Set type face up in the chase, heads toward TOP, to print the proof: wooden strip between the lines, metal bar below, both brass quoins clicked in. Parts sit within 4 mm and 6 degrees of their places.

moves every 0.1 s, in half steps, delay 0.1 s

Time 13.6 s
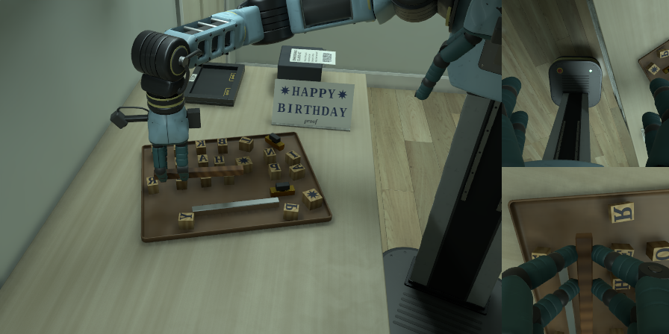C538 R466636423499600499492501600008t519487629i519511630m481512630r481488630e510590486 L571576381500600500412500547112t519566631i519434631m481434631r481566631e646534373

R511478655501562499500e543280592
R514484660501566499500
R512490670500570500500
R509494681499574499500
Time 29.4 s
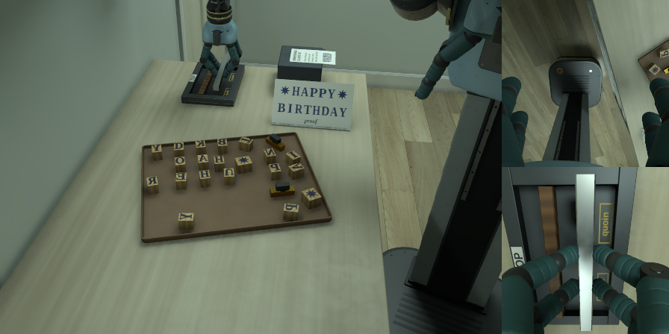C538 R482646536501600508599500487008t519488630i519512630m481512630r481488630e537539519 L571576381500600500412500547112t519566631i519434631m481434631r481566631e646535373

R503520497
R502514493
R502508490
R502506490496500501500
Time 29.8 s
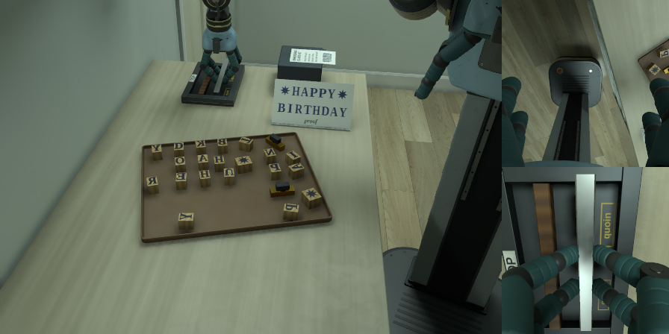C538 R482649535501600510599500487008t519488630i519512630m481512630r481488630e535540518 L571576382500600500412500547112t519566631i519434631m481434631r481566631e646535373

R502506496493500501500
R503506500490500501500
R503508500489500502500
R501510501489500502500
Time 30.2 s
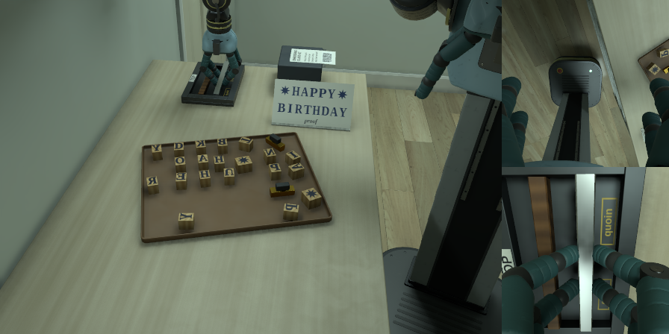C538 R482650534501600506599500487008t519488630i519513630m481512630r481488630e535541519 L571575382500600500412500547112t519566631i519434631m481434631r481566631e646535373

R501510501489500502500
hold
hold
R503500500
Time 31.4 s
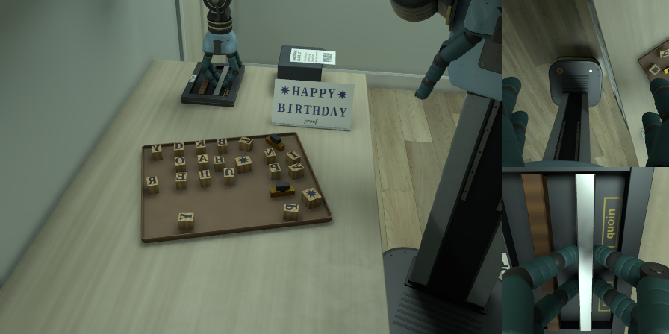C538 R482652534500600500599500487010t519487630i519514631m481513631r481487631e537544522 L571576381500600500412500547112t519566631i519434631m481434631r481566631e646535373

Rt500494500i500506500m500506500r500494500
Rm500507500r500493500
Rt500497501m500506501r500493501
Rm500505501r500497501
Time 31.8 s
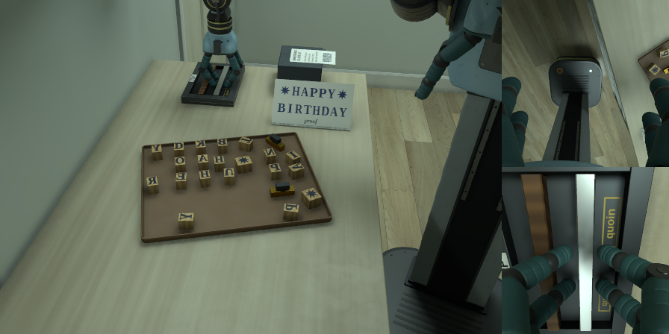C538 R482652534500600500599500487023t519481630i519519630m481520630r481480631e537544522 L571576381500600500412500547112t519566631i519434631m481434631r481566631e646535373

Rm500504501
Rm500504501
Ri500500501
hold
Rt500499500
hold
R503498500
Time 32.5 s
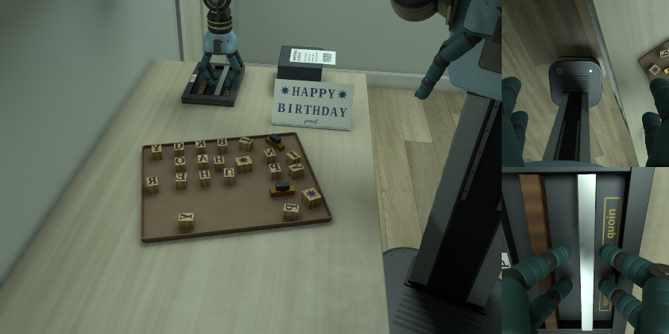C538 R482652534500600500599500487025t519479631i519520631m481521631r481479631e537544522 L571576381500600500412500547112t519566631i519434631m481434631r481566631e646535373

R503482500
R501464501m500503501
R490448504r500501500
R474446505m500499500
R457468507m500497500
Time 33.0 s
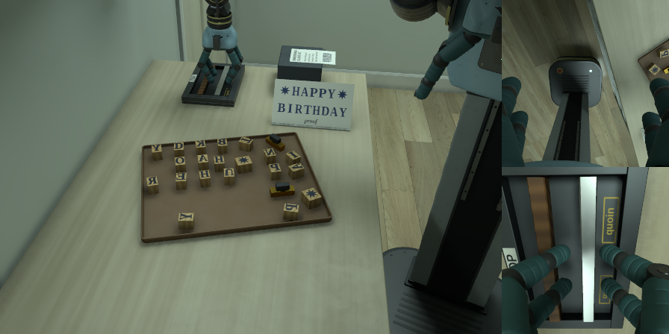C538 R482648535500600500599500487025t519479631i519520631m481523632r481479631e538541522 L571576382500600500412500547112t519566631i519434631m481434631r481566631e646535373

R449492507500502500500
R459506506
hold
hold
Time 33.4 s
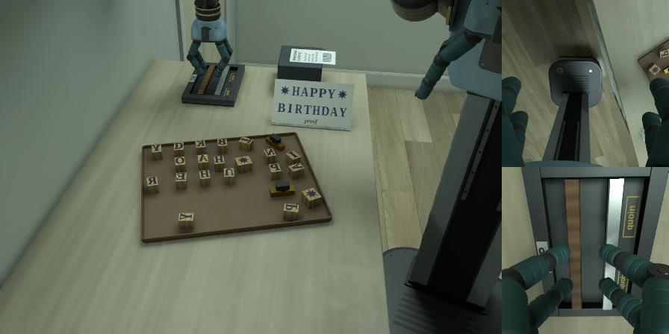C538 R475645536500600500599500486025t519479631i519520631m481521632r481480631e535544521 L571576381500600500412500547112t519566631i519434631m481434631r481566631e646535373

hold
hold
hold
hold
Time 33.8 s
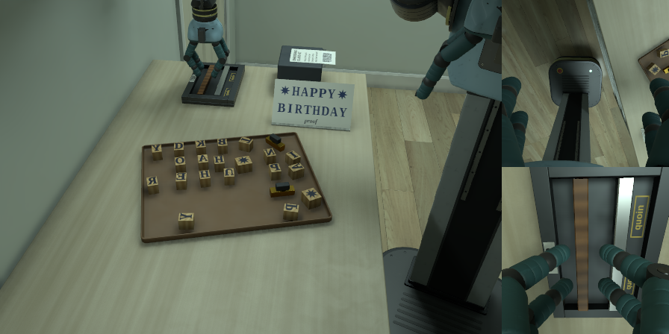C538 R473645536500600500599500486025t519479631i519520631m481521632r481480631e534545521 L571575381500600500412500547112t519566631i519434631m481434631r481566631e646535373

hold
hold
R503500503
hold
hold
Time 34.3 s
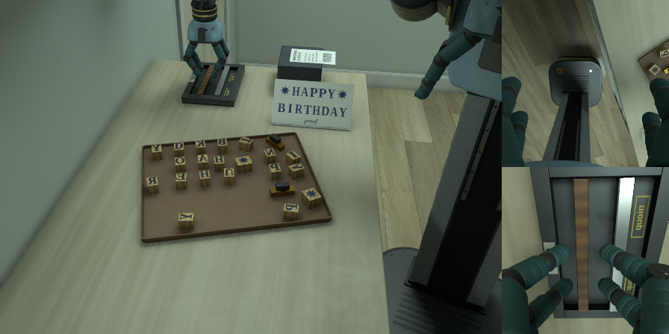C538 R473645536500600501599500486025t519479631i519520631m481521632r481480631e534545521 L571576381500600500412500547112t519566631i519434631m481434631r481566631e646535373

hold
R503498500
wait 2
R503502500
R504508499
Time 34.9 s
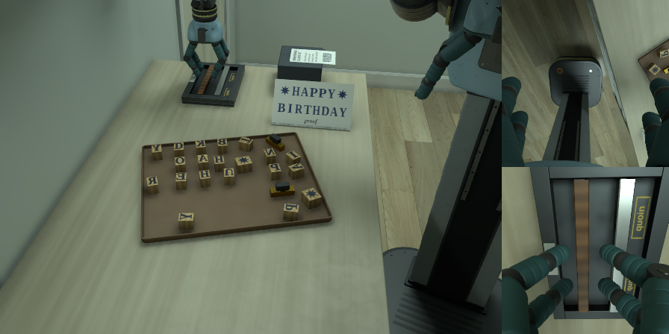C538 R473645536500600501599500486025t519479631i519520631m481521632r481480631e534545521 L571576381500600500412500547112t519566631i519434631m481434631r481566631e646535373

R504516499
R503522500
R503524500499498501500
R503520500
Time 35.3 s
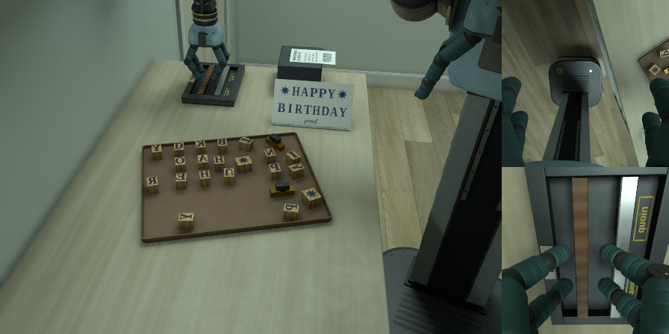C538 R473648536500600500599500486025t519479631i519520631m481521632r481480631e533546521 L571576381500600500412500547112t519566631i519434631m481434631r481566631e646535373

R507514499
R513508499500500500500
R517504498
R520500498
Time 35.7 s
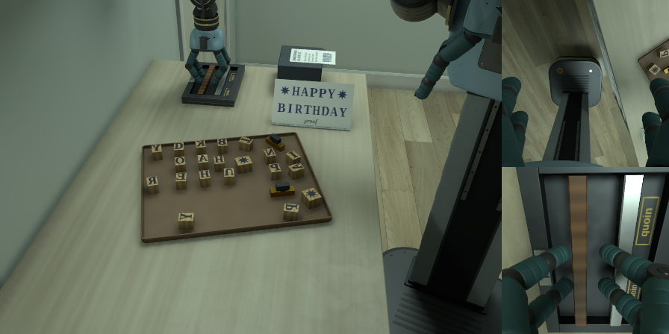C538 R475651535500600500599500487025t519479631i519520631m481520631r481480631e533547521 L571576381500600500412500547112t519566631i519434631m481434631r481566631e646535373

hold
hold
R506498500
hold
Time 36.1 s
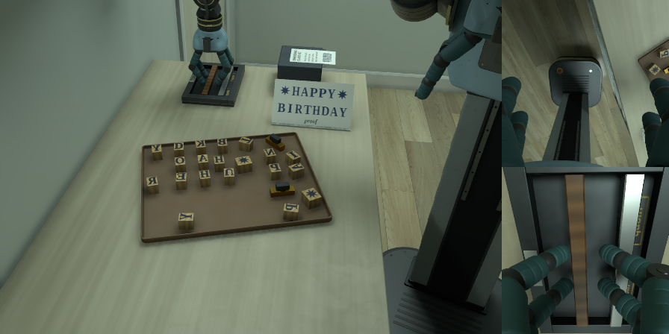C538 R476651535500600500599500487025t519479631i519520631m481520631r481480631e534546521 L571576381500600500412500547112t519566631i519434631m481434631r481566631e646535373

hold
hold
Rt500498500i500503500m500503500r500498500
hold
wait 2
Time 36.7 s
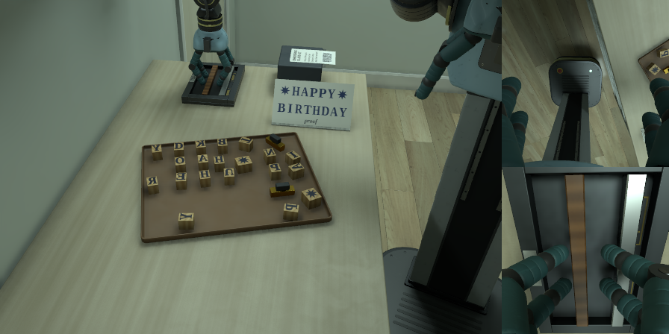C538 R476651535500600500599500487029t519477631i519522631m481522631r481478631e534546521 L571576381500600500412500547112t519566631i519434631m481434631r481566631e646535373

R503492500
R503478500
R503460500
R503442500
R509432486501506499500
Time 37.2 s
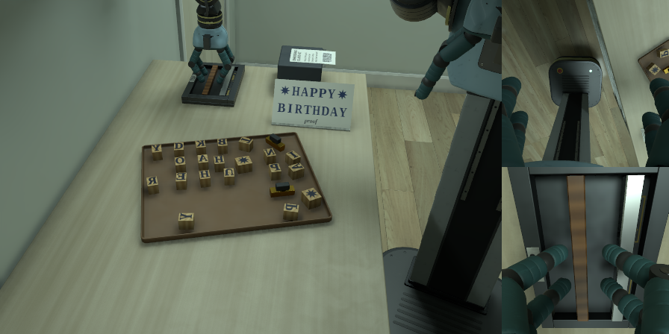C538 R476648535500600500599500486030t519477631i519523631m481523632r481478631e535544521 L571576381500600500412500547112t519566631i519434631m481434631r481566631e646535373

R515426458504516499500
R526432420510530496500
R537448382516544496500
R545468353519554493500
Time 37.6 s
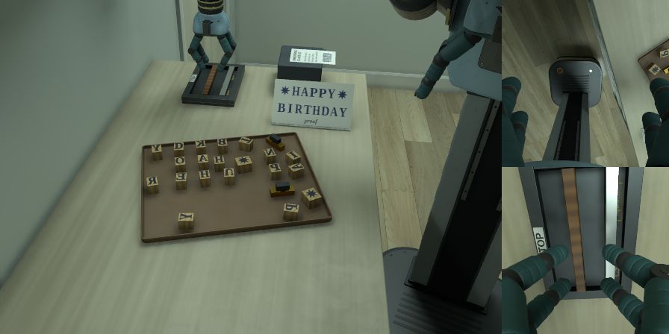C538 R478636528501600504597500477030t519477631i519523631m481523632r481478631e538532514 L571575382500600500412500547112t519566631i519434631m481434631r481566631e646535373

R550484337519560491500
R552494333519562488500
R555500333519562485500e467478407
R555502333517564484500e468500442
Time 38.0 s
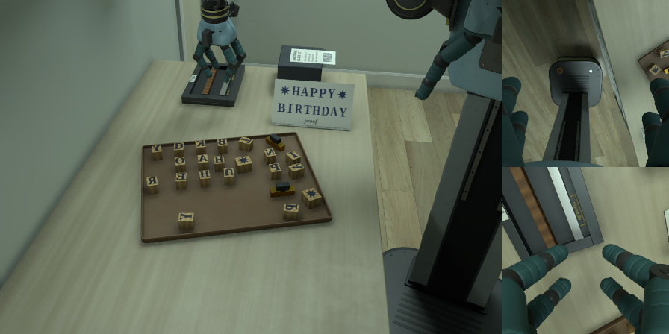C538 R484633507506599513587501451030t519477631i519523631m481523632r481478631e536524500 L571576381500600500412500547112t519566631i519434631m481434631r481566631e646535373

R552500333516564482500e464522479
R549498333513564482500e455542501
R547496334513564482500e446552496
R545506334510562482500
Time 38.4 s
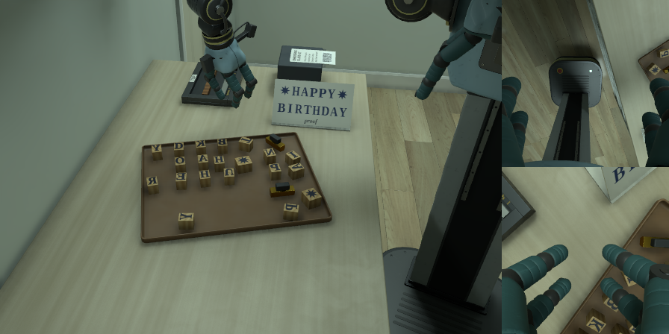C538 R493633477522596518562500422030t519477631i519523631m481523632r481478631e528527492 L571575381500600500412500547112t519566631i519434631m481434631r481566631e646534373

R543522339509562480500
R537540361505554482500
R527550400502540484500
R519546441499524490500
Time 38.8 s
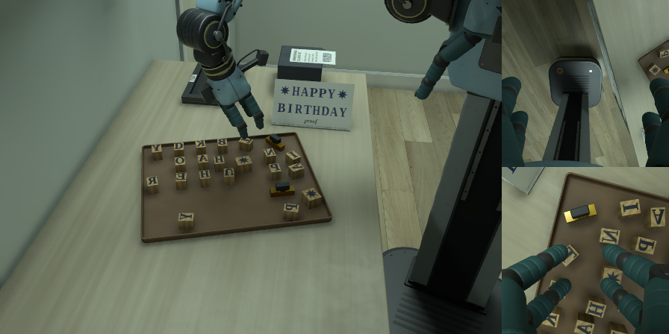C538 R499635455535592516539501408030t519477631i519523631m481523632r481478631e521533486 L571576381500600500412500547112t519566631i519434631m481434631r481566631e646534373

R511530473499514496500
hold
hold
hold
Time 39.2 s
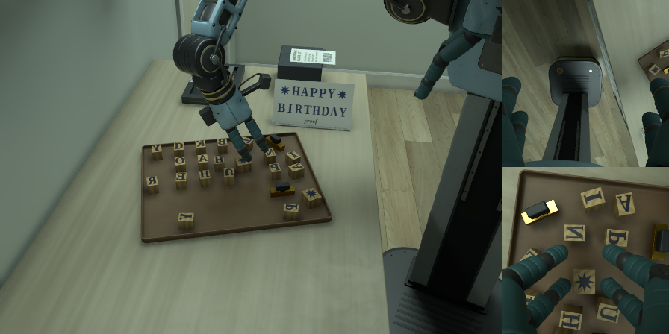C538 R501641448541591513529501404030t519477631i519523631m481523632r481478631e516539483 L571576382500600500412500547112t519566631i519434631m481434631r481566631e646534373

hold
hold
Rt500498500i500502500m500502500r500497500
hold
hold
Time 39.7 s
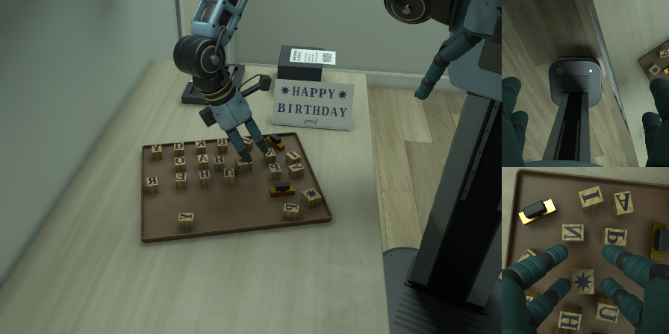C538 R501641448540591512528500404031t519477631i519523631m481523632r481477631e516539483 L571576381500600500412500547112t519566631i519434631m481434631r481566631e646534373

hold
R501504501
R501510504
R500520506
R501528504
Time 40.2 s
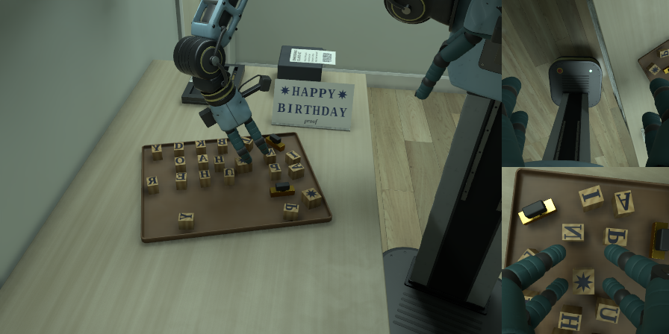C538 R501642448540591512528500404034t519475631i519525631m481525632r481475631e516540483 L571576381500600500412500547112t519566631i519434631m481434631r481566631e646534373

R501528501
R501524501
R501516501
hold
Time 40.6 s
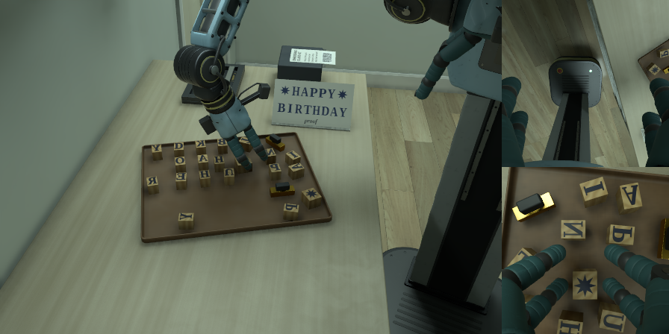C538 R501646448541591512528500404034t519475631i519525631m481525632r481475631e514543483 L571576381500600500412500547112t519566631i519434631m481434631r481566631e646534373

hold
hold
hold
Rt500505500i500494500m500494500r500506500
hold
